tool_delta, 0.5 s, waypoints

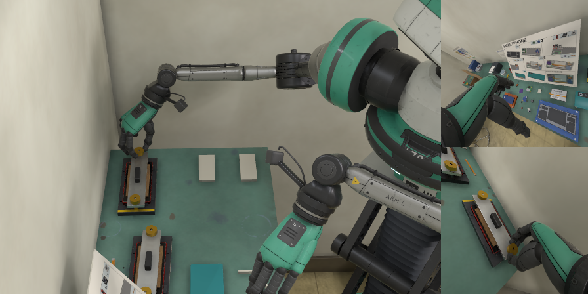R -212 1128 1242, 0 100 0, -83 0 -56, 21, tips 15 31 123, 24 66 125, 6 68 125, -10 40 63, -21 39 57. L 97 869 632, 0 100 0, 68 0 73, 96, tips 15 12 123, 21 -106 124, 4 -106 125, -13 -107 122, -28 -104 102. Base. Camera 1183, 0 67 74, 100 -1 0

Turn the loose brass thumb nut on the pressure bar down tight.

R501502499499500628485t501506498i499495499m500494499r500500495l500501496 L500499501500500500500 B500500500
